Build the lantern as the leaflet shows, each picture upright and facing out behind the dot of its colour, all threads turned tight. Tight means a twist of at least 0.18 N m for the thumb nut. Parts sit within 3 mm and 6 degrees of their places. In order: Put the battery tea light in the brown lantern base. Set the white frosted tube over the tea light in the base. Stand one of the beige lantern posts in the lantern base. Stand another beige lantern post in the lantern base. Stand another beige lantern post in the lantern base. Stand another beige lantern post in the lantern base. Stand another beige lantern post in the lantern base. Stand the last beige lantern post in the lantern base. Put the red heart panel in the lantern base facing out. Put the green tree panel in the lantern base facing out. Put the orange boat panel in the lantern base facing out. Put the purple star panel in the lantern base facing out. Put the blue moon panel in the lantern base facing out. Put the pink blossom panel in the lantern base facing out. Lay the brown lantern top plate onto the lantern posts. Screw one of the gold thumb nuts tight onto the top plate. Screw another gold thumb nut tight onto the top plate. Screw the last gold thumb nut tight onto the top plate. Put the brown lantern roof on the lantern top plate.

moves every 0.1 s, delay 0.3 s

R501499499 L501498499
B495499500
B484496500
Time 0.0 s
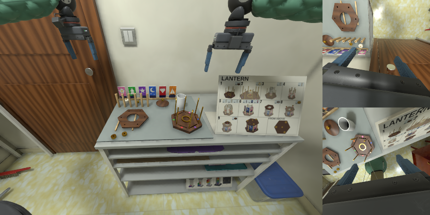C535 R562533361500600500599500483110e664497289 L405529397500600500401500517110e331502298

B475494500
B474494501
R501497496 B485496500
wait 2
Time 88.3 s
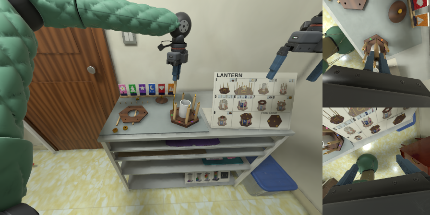C535 R609533338500600500599500483110e688517249 L520551384500600500561500579014e398484349

L497499499
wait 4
L499501500
L499503500
L499504499
L499504499
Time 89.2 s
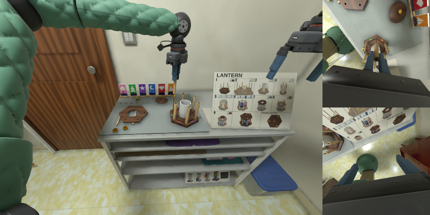C535 R609533338500600500599500483110e688517249 L520551384500600500561500579014e398484349

L499504499
L498504499
L498504499e505502503
L499504499
L499503499
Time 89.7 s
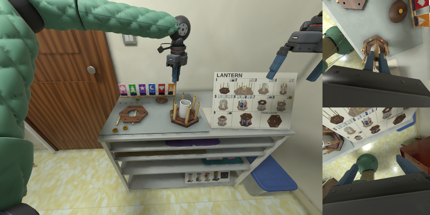C535 R609533338500600500599500483110e688517249 L520554384500600500561500579014e398486350

L499503499
L499502499
hold
hold
L499507499
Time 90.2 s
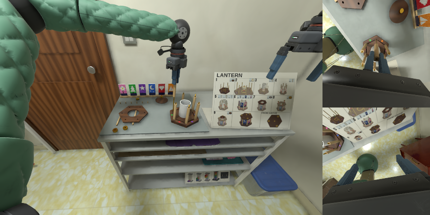C535 R609533338500600500599500483110e688517249 L520557384500600500561500579014e398486350

L499517499
L498527499e506513510
L498531500e506513510
L499533499e506515511
L498532499e506516511
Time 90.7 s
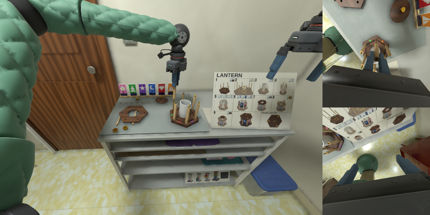C535 R609533338500600500599500483110e688517249 L520562384500600500561500579014e398488352

L498526499
L499521499
L499514499
L498508499
L498503499
